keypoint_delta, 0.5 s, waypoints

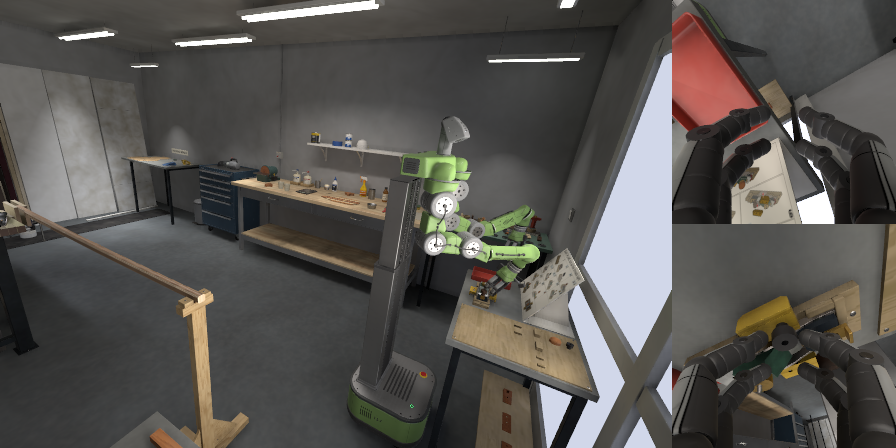R 831 711 1291, -32 92 25, -80 -12 -59, 28, tips 18 -22 147, 18 22 146, -18 21 147, -18 -21 146. L 1081 631 1581, 0 100 0, 89 0 46, 26, tips 18 21 146, 18 -21 147, -18 -21 147, -18 21 147. Base. Camera 766, 3 32 95, 100 -8 0

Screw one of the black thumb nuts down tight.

R500500500483498487517503512t500508499i500493499m500492499r500507499 L500500500496500498504500502t500500500i500500500m500500500r500500500 B500500500
